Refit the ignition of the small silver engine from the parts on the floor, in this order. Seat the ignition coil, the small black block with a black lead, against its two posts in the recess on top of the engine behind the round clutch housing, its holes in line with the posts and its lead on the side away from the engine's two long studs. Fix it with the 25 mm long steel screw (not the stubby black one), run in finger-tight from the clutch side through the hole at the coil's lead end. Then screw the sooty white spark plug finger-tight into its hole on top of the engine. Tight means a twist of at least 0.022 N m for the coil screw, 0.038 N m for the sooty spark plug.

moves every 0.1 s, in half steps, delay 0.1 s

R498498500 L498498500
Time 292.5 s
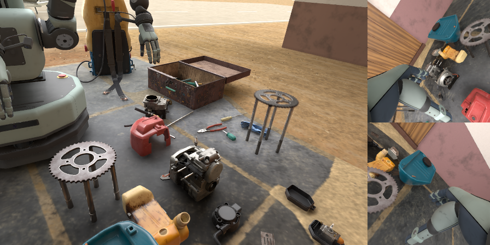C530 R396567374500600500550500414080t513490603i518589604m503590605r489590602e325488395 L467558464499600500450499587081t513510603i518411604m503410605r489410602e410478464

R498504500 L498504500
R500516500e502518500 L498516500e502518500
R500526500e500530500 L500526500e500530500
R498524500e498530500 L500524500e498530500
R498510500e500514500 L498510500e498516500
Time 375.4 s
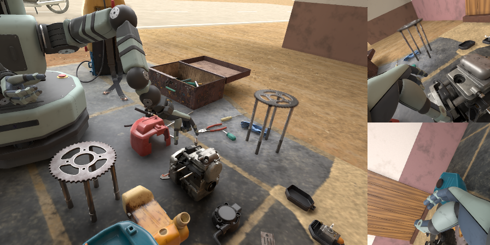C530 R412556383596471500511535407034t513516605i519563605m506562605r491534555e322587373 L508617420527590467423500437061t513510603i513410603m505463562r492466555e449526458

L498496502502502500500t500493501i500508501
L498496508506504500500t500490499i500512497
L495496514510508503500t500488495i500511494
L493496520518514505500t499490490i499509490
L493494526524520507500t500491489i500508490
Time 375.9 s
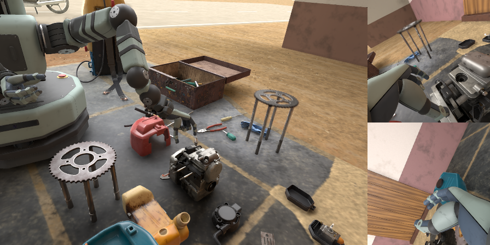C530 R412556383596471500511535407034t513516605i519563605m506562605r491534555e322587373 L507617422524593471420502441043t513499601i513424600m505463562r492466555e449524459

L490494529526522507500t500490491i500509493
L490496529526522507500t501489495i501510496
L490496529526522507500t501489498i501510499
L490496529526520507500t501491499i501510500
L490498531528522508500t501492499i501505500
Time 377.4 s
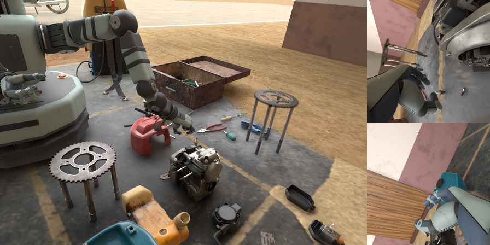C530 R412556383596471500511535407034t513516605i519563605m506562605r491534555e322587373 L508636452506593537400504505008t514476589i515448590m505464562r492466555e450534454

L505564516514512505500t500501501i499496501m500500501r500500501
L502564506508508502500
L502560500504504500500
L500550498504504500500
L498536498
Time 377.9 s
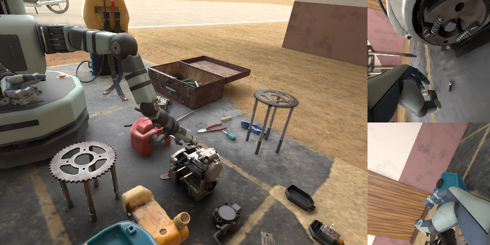C530 R412556383596471500511536407034t513516605i519563605m506562605r491534555e322587373 L509654455507589546401500514011t514477590i514444591m505464562r492466556e450550450

L500518500
L500504500
hold
hold
L502506498500494500500
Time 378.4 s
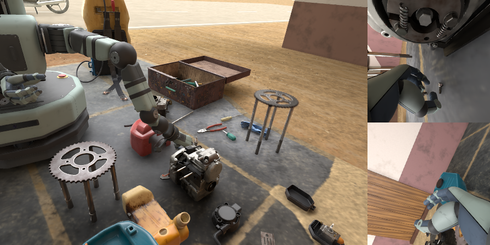C530 R412556383596471500511535407034t513516605i519563605m506562605r491534555e322587373 L509658455507588546401500515011t514477590i514444591m505464562r492466556e450553449

L504516496500490500500
L502518494500492500500
L502514496500494498500
L500510498
L500508500500498500500
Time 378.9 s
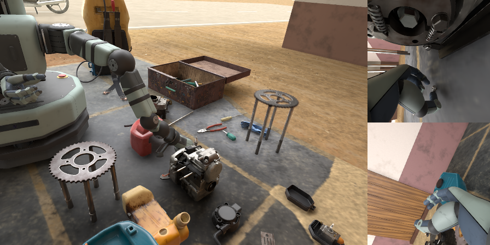C530 R412556383596471500511535407034t513516605i519563605m506562605r491534555e322587373 L509662454504588547400501508011t514477590i514444591m505464562r492466556e448560447

L500508500
L500508500
hold
L500502500i500500501
Lt501500501
hold
Lt501499501i500501501
L498502500500500504500t501496501i501504501
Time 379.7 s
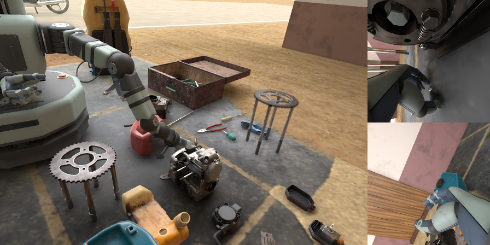C530 R412556383596471500511535407034t513516605i519563605m506562605r491534555e322587373 L510663454504588547400501507011t514477590i514445591m505464562r492466556e448562447

L498502500500500506500
L498502502502502508500t501496500i501505500
L496504502502502508500t500497500i500505500
Li501505500
L496504502i501505500
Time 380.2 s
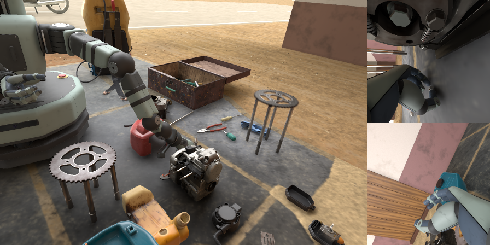C530 R412556383596471500511535407034t513516605i519563605m506562605r491534555e322587373 L510663454500588547400496508004t515472591i515448592m505464562r492466556e448561448

Lt500498500i501505500
Lt500497500i500505500
Li500505500
Lt500496500i501505500
Lt500500499i500502499
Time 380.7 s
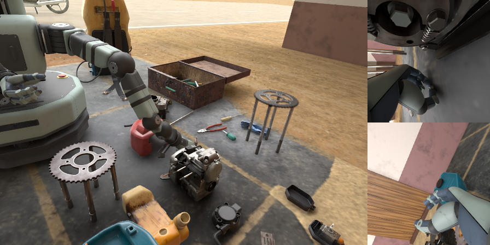C530 R412556383596471500511535407034t513516605i519563605m506562605r491534555e322587373 L510663454500588547400496508000t515470591i515451592m505464562r492466556e448561448

Lt501498497i501504497m500500498r500500498
Lm500500497
Lt501497498r500500497
L496500500t500497499i500504499m500500497
L496494500i500504500m500500497r500500498
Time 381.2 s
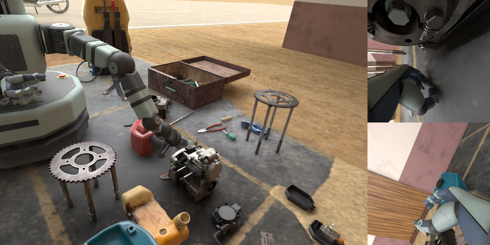C530 R412556383596471500511535407034t513516605i519563605m506562605r491534555e322587373 L510663454500588547400496508000t515469589i515452590m505464559r492466553e448561448

L496488500r500500498
L500482502m500500498r500500498
L500480502t500498499i500502499m500499498r500499498
L500480500m500499499
L500482500
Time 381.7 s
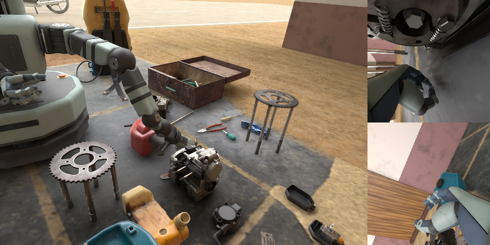C530 R412556383596471500511535407034t513516605i519563605m506562605r491534555e322587373 L509660454500588547400495508000t514469590i515453592m505463556r492466550e449558448

L500488500m500500501
L500494500
hold
hold
L500478500500504500500
L498456500500510500500
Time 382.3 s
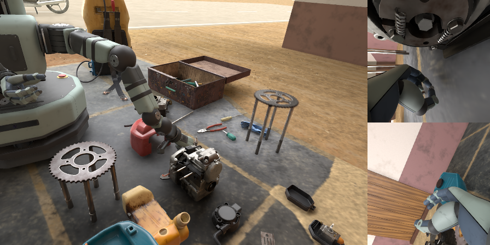C530 R412556383596471500511535407034t513516605i519563605m506562605r491534555e322587373 L509658454500588547401495509000t514470590i515453591m505463556r492465550e449554449

L498438502500516500500e511432525
L498430500500522502500
L500430500502528502500
L500434496502532500500t501498500m500500501r500500501
L500442496502534500500
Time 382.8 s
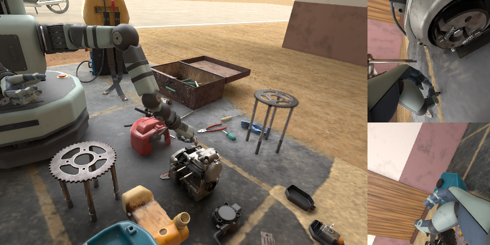C530 R412556383596471500511535407034t513516605i519563605m506562605r491534555e322587373 L509641454509588547404494529000t514470590i515453591m505463556r492465550e451534456

L502448494502534502500
L502452494500534502500
L500456494500534500500
L500464494500534500500
L500472492502534502500
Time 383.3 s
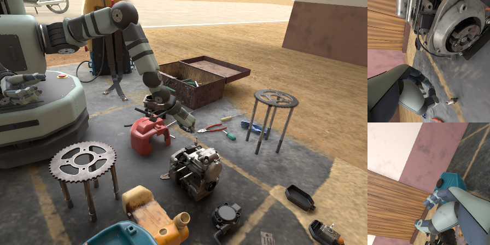C530 R412556383596471500511535407034t513516605i519563605m506562605r491534555e322587373 L510628452523588542419493558000t515469591i515453591m505463557r492465551e449520464

L501482490502536502500
L501490488500536500500
L501494490500534500500
L501492490502534500500
L501492488502536502500
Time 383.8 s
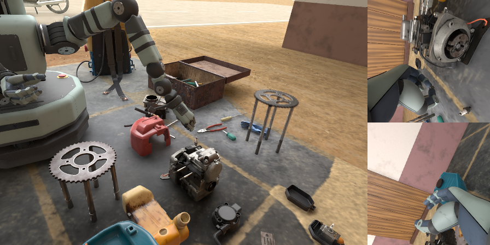C530 R412556383596471500511535407034t513516605i519563605m506562605r491534555e322587373 L511625449535588533442492581000t515469591i515453591m505463557r492465551e449518469

L501494488500534502500
L501494490500534502500
L501492490500534500500
L501492490500534500500
L501494490502534502500
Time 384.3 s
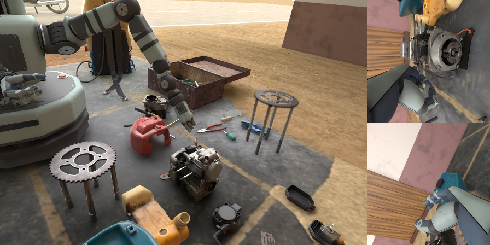C530 R412556383596471500511535407034t513516605i519563605m506562605r491534555e322587373 L511623445543588521472491596000t515469591i515453591m505463557r492465551e450519472

L501494490502536502500
L501494490500536500500
L501498490500534500500
L503500490500534502500
L503500490500534502500
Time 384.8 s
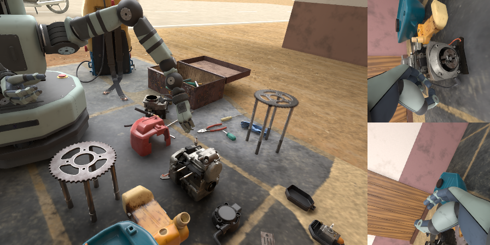C530 R412556383596471500511535407034t513516605i519563605m506562605r491534555e322587373 L512623442546588507505490599000t515469591i515453591m505463557r492465551e453523475

L503502490502534500500
L503502488502534500500
L503504488500534502500
L503502490500534502500
L503502490500536500500
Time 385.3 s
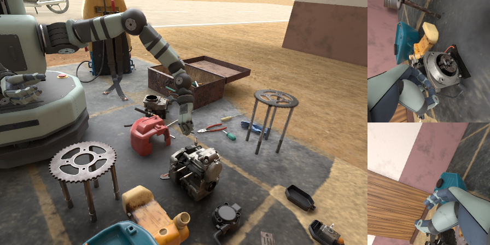C530 R412556383596471500511535407034t513516605i519563605m506562605r491534555e322587373 L513624438545589494534489593000t515469591i515453591m505463557r492465551e455530476

L503502488500534500500
L503504490502534500500
L503502490502534502500
L503502490500530502500
L502500494500522500500
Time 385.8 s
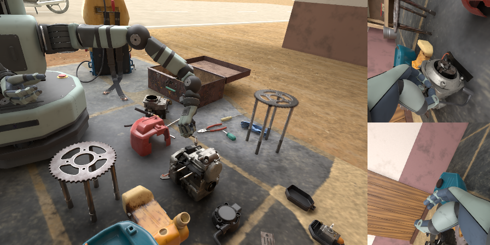C530 R412556383596471500511535407034t513516605i519563605m506562605r491534555e322587373 L513625435539590479565489575000t515469591i515453591m505463557r492465551e458549479

L502498498500514500500
hold
hold
hold
hold
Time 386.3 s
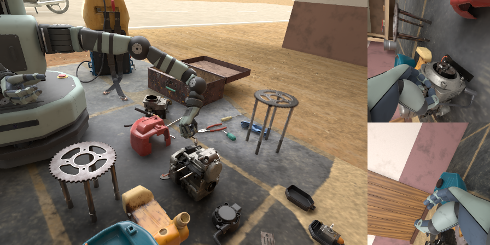C530 R412556383596471500511535407034t513516605i519563605m506562605r491534555e322587373 L514626434537590476572489569000t515469591i515453591m505463557r492465551e458553480

hold
L496498498
hold
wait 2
L494500494498506498500
L493504486496512498500
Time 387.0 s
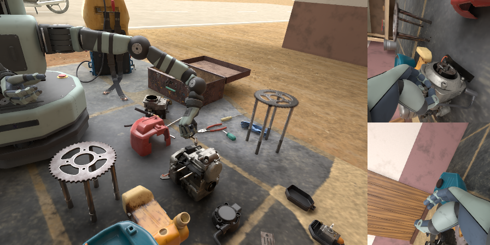C530 R412556383596471500511535407034t513516605i519563605m506562605r491534555e322587373 L513626433537589474573489568000t515469591i515453591m505463557r492465551e458553480

L491506481494514498500
L491506481492516498500
L491506481494516498500
L491506483496514498500
L493504486496508498500
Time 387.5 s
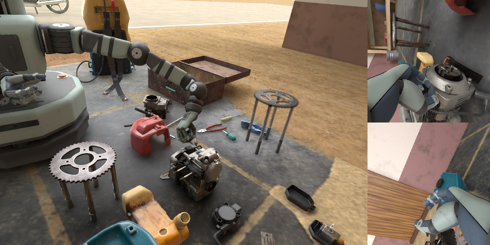C530 R412556383596471500511535407034t513516605i519563605m506562605r491534555e322587373 L511628428534587465581491558000t515469591i515453591m505463557r492465551e458559479

L497502490
L499502490
L499502490500502500500
L498500494
hold
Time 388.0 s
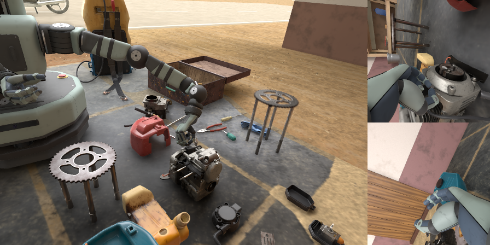C530 R412556383596471500511535407034t513516605i519563605m506562605r491534555e322587373 L511629425533587463583492555000t515469591i515453591m505463557r492465551e457561477

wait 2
L500496498
L502496496
L504498494
L504498496
L502496496
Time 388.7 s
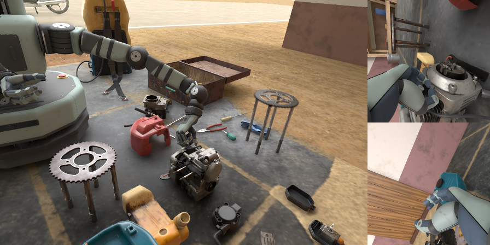C530 R412556383596471500511535407034t513516605i519563605m506562605r491534555e322587373 L512629424534587463583492556000t515469590i516453591m505463557r492465551e457563476

L500498496
L500498496
hold
L500498498
hold
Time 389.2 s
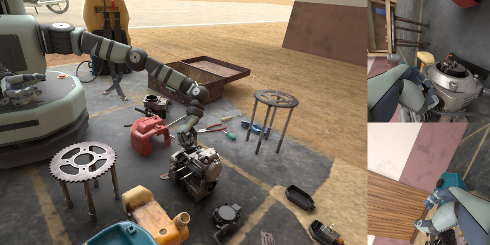C530 R412556383596471500511535407034t513516605i519563605m506562605r491534555e322587373 L513629424534587463583492556000t515469590i516453591m505463557r492465551e456563475

hold
hold
L498496500
L498494500
L498494498
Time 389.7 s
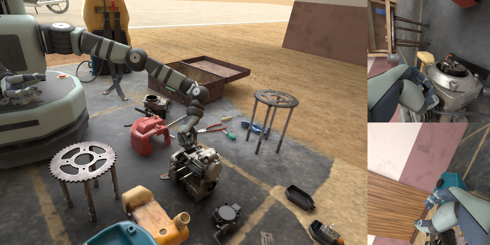C530 R412556383596471500511535407034t513516605i519563605m506562605r491534555e322587373 L513629424534587463583492556000t515469590i516453591m505463557r492465551e457563475

hold
hold
L498496500
hold
hold
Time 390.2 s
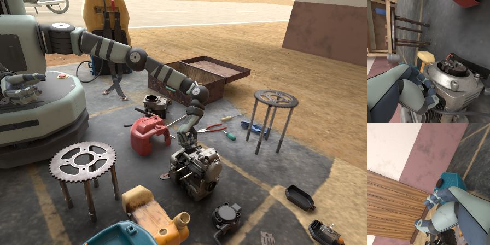C530 R412556383596471500511535407034t513516605i519563605m506562605r491534555e322587373 L513629423534587463583492556000t515469590i516453591m505463557r492465551e457563475

hold
hold
L500498502
hold
hold
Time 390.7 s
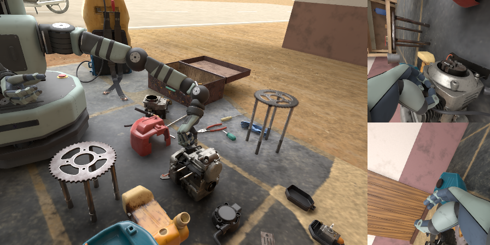C530 R412556383596471500511535407034t513516605i519563605m506562605r491534555e322587373 L513629423534587463583492556000t515469590i516453591m505463557r492465551e457563475

hold
L498498502496498498500
L496498504492498494500
L496500504490498493500
L496500504490498493500
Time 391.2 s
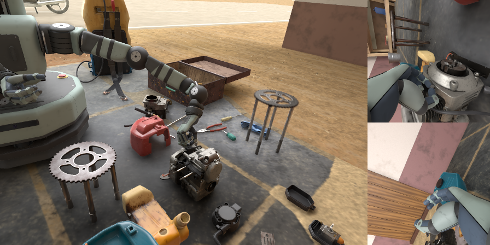C530 R412556383596471500511535407034t513516605i519563605m506562605r491534555e322587373 L513629424537584460582492557000t515469590i516453591m505463557r492465551e457562477

L496500504490498493500
L498500504492500494500
hold
hold
hold
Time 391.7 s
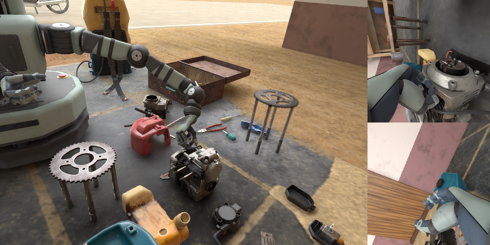C530 R412556383596471500511535407034t513516605i519563605m506562605r491534555e322587373 L512629424540580455581492558000t515469590i516453591m505463557r492465551e457561479

Lt501497499
Li501503499m500500499r500500499
L500500500t501496498m500500498r500499498
L500500498i501504498
L500500498m500500498r500499498
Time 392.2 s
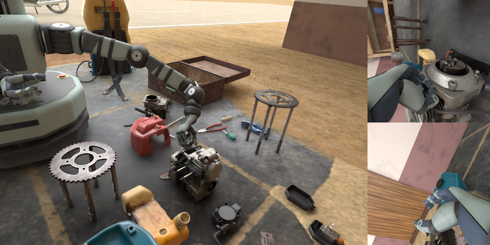C530 R412556383596471500511535407034t513516605i519563605m506562605r491534555e322587373 L513629424540580456581492558000t515468590i516453591m505463556r492465549e457562479

L500498498m500500498r500499498
hold
hold
L498498500502498502500
L498496500506498506500
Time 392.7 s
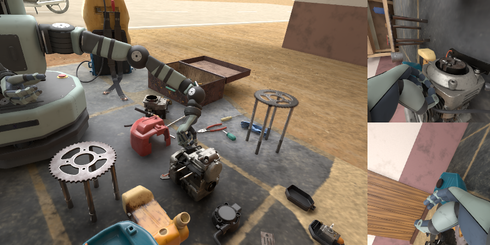C530 R412556383596471500511535407034t513516605i519563605m506562605r491534555e322587373 L513629424540581456581492559000t515468590i516453591m505463554r492464547e457562479

L498496500510498507500
L496496500512496509500i500503499m500499499
L496494500512496509500t500498499i500502499m500499500
L498494502510498509500m500500501r500501501
L498494502510498507500i500501500
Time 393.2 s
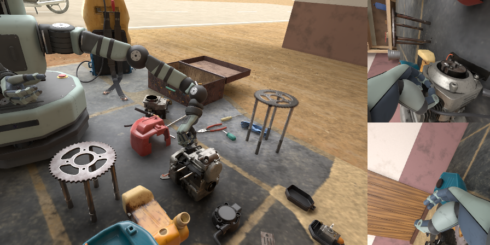C530 R412556383596471500511535407034t513516605i519563605m506562605r491534555e322587373 L512629424534588466580492560000t515469590i516454591m505462554r492464547e457561476

L496496500508498504500t500499500m500501502r500501502
L496496500504498502500m500500502r500501502
L498496500t500498499i500502499m500500502
hold
Lm500500501r500500501
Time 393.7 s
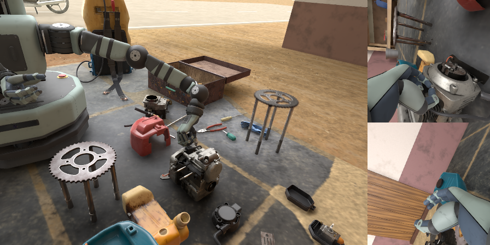C530 R412556383596471500511535407034t513516605i519563605m506562605r491534555e322587373 L512629425532590469579492560000t515469590i515453591m505463556r492465550e457561475

hold
hold
L500498498
L500498496
L500498496
hold
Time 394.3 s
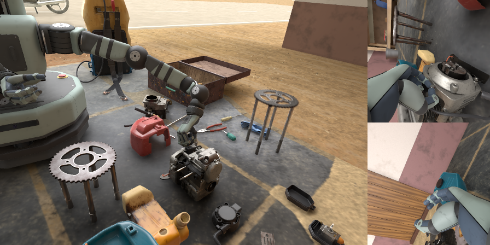C530 R412556383596471500511535407034t513516605i519563605m506562605r491534555e322587373 L512629424532589469579492560000t515469590i515453591m505463557r492465551e457562475

L500500500
hold
L498498500
hold
hold
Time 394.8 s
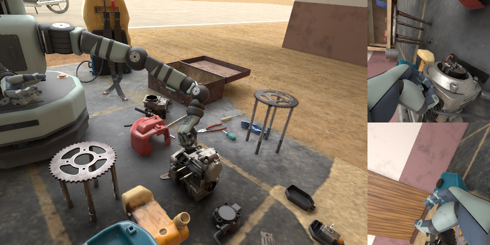C530 R412556383596471500511535407034t513516605i519563605m506562605r491534555e322587373 L513629424532590469579492560000t515469590i515453591m505463557r492465551e457562474

hold
Lt500499500i500501500
Lt500501500i500499500
hold
Lt500501500i500499500
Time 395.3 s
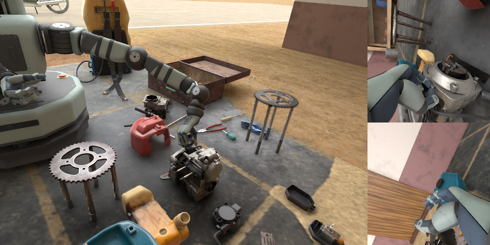C530 R412556383596471500511535407034t513516605i519563605m506562605r491534555e322587373 L513629424532589469579492560000t515470591i515452592m505463557r492465551e457562474

Lt500502500i500499500
Lt500503500i499497500
Lt500505500i499495500m500500502r500500501
Lr500501503
Li500497500m500501504r500501504
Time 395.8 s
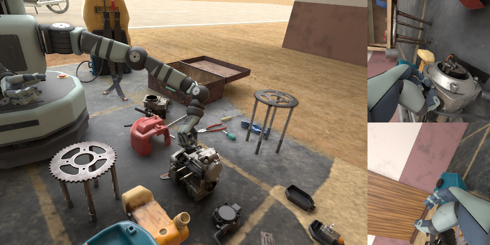C530 R412556383596471500511535407034t513516605i519563605m506562605r491534555e322587373 L513629424532589469579492560006t515474590i515448592m505463558r492465552e457562474

Lm500500504
Li500499500m500500503r500500502
hold
Lm500500501
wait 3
L498498502496498500500
L496500502494498500500
